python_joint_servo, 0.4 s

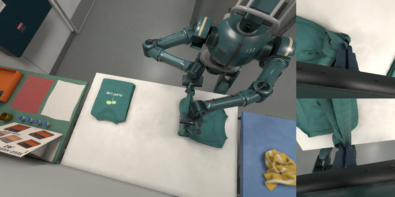R joints 90 50 -77 126 -79 93 65, 348 -146 1047, -2 14 -99, 21 -97 -14, 4. L joints 99 -13 -97 42 90 -80 -109, 589 -101 1040, 27 -2 -96, 24 -97 9, 3. Torso joints 416. Base. Camera 784 -198 1886, -30 -19 -93, -40 92 -6
right.servo_j([1.570, 0.879, -1.341, 2.197, -1.385, 1.625, 1.127])
right.gripper.move(0.004)
left.servo_j([1.724, -0.232, -1.692, 0.736, 1.571, -1.404, -1.908])
left.gripper.move(0.003)
torso.move(0.416)
base.move(0.000, 0.000, 0.000)

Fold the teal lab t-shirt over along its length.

right.servo_j([1.585, 0.859, -1.365, 2.200, -1.385, 1.607, 1.149])
left.servo_j([1.735, -0.197, -1.715, 0.794, 1.589, -1.389, -1.889])
left.gripper.move(0.000)
torso.move(0.418)
base.move(0.002, -0.007, 0.000)
